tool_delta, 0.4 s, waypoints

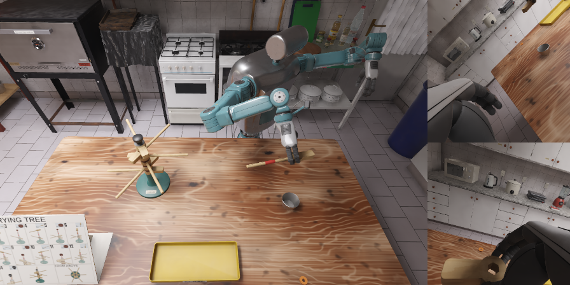R 309 637 536, 41 90 -17, -26 -6 -96, 37, tips 15 19 124, 22 71 125, 4 70 125. L 730 616 948, 0 100 0, 5 0 100, 70, tips 16 -4 124, 21 -89 125, 4 -89 125. Base. Camera 979, 0 73 69, 100 0 0

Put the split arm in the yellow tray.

R482498538500500500486t502517497i499488497m500496499 L500500542500499499501t500501500i500500500m500499500 B500500500
